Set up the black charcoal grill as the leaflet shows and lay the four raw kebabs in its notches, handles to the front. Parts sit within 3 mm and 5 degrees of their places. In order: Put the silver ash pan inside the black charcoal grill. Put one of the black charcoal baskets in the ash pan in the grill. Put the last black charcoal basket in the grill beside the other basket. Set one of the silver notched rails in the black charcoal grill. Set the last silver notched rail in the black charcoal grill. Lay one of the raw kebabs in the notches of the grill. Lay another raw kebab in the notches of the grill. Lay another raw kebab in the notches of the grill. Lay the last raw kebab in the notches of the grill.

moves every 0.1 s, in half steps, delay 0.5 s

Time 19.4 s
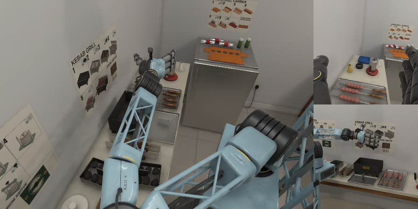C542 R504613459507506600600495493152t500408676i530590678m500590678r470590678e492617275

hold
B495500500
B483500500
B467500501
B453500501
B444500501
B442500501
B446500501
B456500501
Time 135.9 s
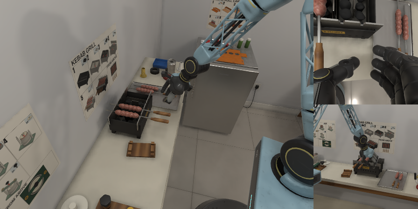C542 R524666452461587532528478594024t500475675i530522678m500523678r470522678e600510387

R513534586489502478500e456538540
R511534578486502470500e438540531
R511534574486502467500
R507532567485502465500
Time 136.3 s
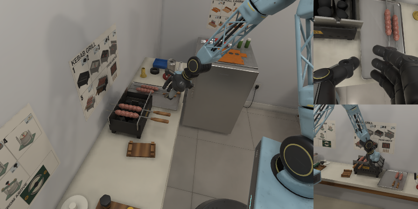C542 R528671468459586532530479593024t500475675i530522678m500523678r470522678e606517401

R504532556485502465500
R503534549485502465500
R504534540487502468500
R501532532489502469500
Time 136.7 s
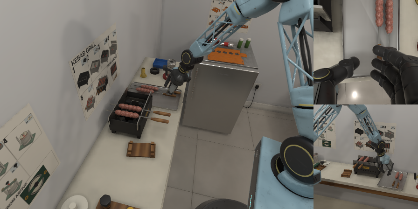C542 R531679484475594523527483595024t500475675i530522678m500523678r470522678e596525409

R499524520492502477500
R497518510494500486500
R502508505499500493500
hold
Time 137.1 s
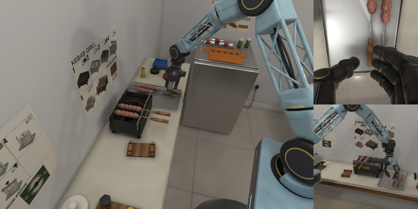C542 R533686494497599512524489596024t500475675i530522678m500523678r470522678e583537415

hold
hold
hold
R500504500
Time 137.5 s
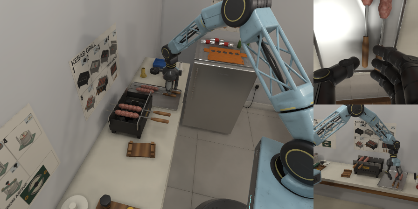C542 R533690497508599507524491597024t500475675i530522678m500523678r470522678e576544418

R500512500
R502522501498500499500
R503526499
R501528498
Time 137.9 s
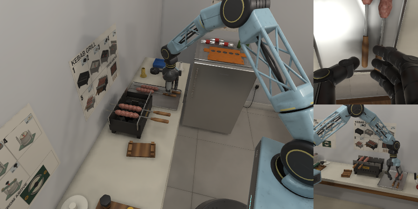C542 R533690497509599508524490597024t500475675i530522678m500523678r470522678e575544418

R501526498
R500520500
R500510500
R498504492500506500500
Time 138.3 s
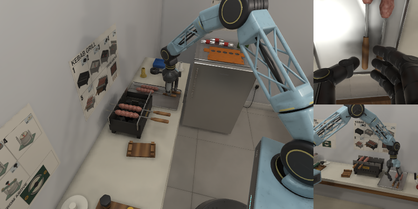C542 R533693497509599507523491597024t500475675i530522678m500523678r470522678e574547419

R497504485501512498500
R498506490501508498500
R500506500500500500500
R502510505500496500500
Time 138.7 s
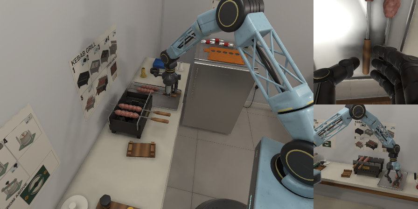C542 R533697497509599507524491597024t500475675i530522678m500523678r470522678e573549421

R501512503
R498510499
Rt500500501
Rt500502501i500497500m500496500r500497500
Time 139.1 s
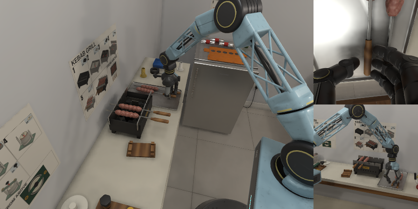C542 R533698496510599507528490596024t500475675i530522678m500523678r470522678e572549420

Rt500503501i500495500m500494500r500496500
Rt500504500r500496500
Rt500504500i500495500m500494499r500496500
Rt500504500i500495500m500494500r500496500
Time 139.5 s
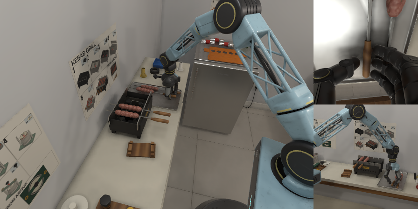C542 R533700496510599507527490596023t500476675i530522678m500523678r470522678e571550420

Rt500499500i500499500m500499500r500496500
Ri500501499r500496500
Rr500495500
Rt500509498i500494499m500493498r500497499
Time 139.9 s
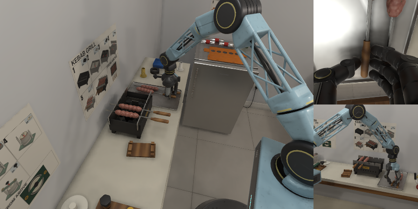C542 R533700496510599507527491596015t500479676i530518678m500517678r470518678e572550420

Rt500518494i500489497m500489496r500493497
Rt500524490i500486496m500486495r500490495
R500504500r500490495
R500498500t500523490r500489495
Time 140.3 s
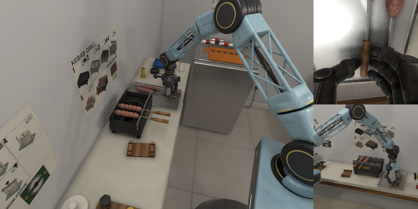C542 R533700496510599507527490596015t500478675i530518678m500516679r470515678e572550420

R501486498
R500466496500498500500
R498444490e519462481
R495422479501498503500e525446470
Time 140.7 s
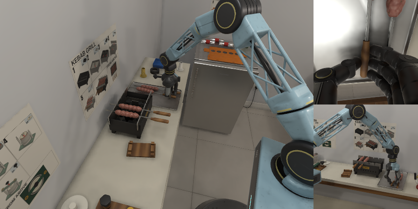C542 R533700496510599507527490596011t500480675i530515678m500515678r470514678e572550420

R494410465501496503500i500486494r500491497e525436457
R490410450e524432447
R488418437499496502500
R485430426499496502500
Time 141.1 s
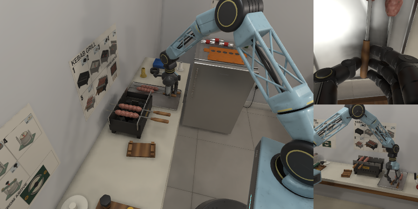C542 R533694495510599507526490596011t500480675i530516679m500515678r470513677e573546418

R483440416499496502500
R482450409501496503500
R483460407
R483470405499496502500
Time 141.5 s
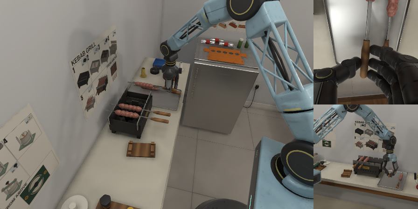C542 R531677486509599508524490597011t500480675i530515678m500515678r470514677e577533408

R479476403498496504500
R480484401498496504500
R482490402499496502500
R484498410499496502500e506478463
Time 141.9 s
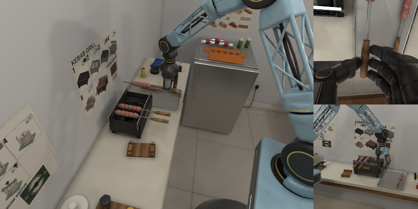C542 R527667469507599509521489597011t500480675i530515678m500515678r470514677e580522395

R486504425
R493508449
R494508469499498502500
R496504486
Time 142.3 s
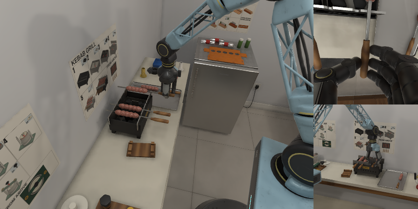C542 R523663450506599509519490598011t500480675i530515678m500515678r470514677e580515383

hold
hold
hold
R500502500500502504500i500485494r500491497
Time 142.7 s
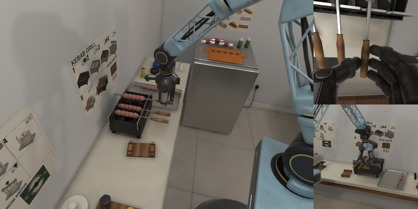C542 R521664438506599509517490598011t500480675i530515678m500515678r470514677e580513379

R500506500
R500512500
R499516502501500503500
R499520502500500504500
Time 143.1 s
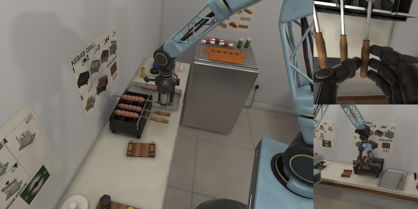C542 R521664437506599509517490598011t500480675i530515678m500515678r470514677e580513379

R500520500
R500520500
R498516499
R500510500
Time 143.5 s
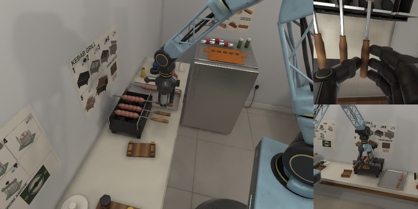C542 R521667438505600509518491598011t500480675i530515678m500515678r470514677e580513380

R501506498
hold
hold
Rt500522490i500485492
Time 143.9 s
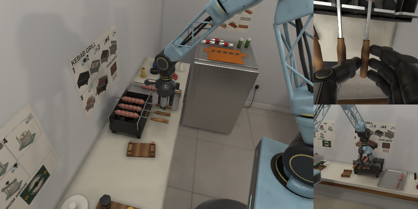C542 R521671438503600508518491598011t500480675i530515678m500515678r470514677e578515382

hold
hold
R500500500500500500500t500511496i500492497m500493498r500496499
Rt500500501i500500501m500499500r500499500
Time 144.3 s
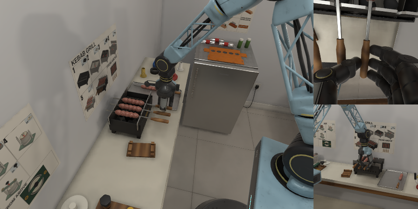C542 R521672438503600509518491598011t500480675i530515678m500515678r470514677e578515382

Rt500499500m500501500r500501500
Ri500501500
Rt500500499m500501500r500501500
Rt500500499i500501500m500501500r500502500
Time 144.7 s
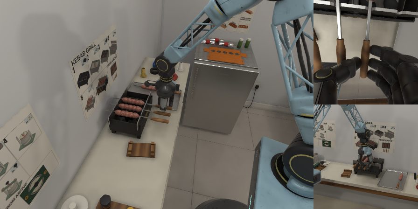C542 R521672438504600508518491598012t500480675i530515678m500515678r470514677e578515382

Rt500497500i500504500m500504500r500504500
Rt500497500
hold
Rt500499500i500503500m500503500r500503500
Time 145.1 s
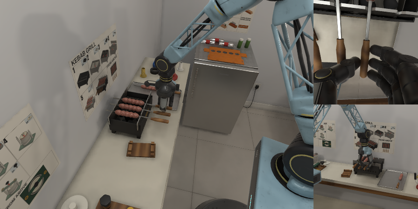C542 R521672438504600508518491598015t500478676i530517679m500516679r470515678e578515382

Rr500503500
Rt500501500m500502499
hold
hold
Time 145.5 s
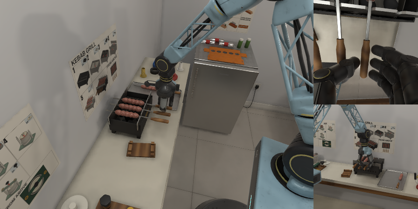C542 R521672438503600508518491598021t500475676i530520679m500520679r470519678e578515382

R500494500502500501500i500500499
R501488503503500504500
R503478506504500509500
R507470513509500514500r500501500
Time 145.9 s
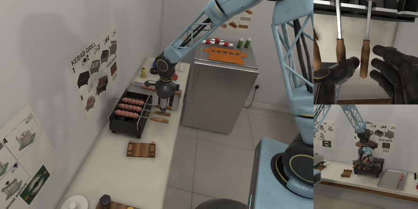C542 R521672438503600508518491598023t500475676i530522679m500522678r470521678e578515382

R511468522512500520500
R514472533514502525500
R520482547515502531500
R522492557517502532500
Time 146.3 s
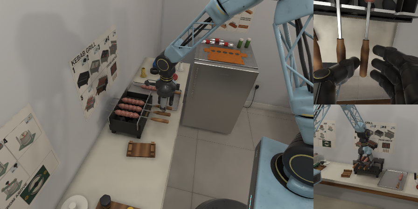C542 R521670438501599510518490598023t500476676i530522678m500522678r470522678e580514381

R520500556516500529500
R518506555514500525500
R520510556511500522500
R520512560509502521500
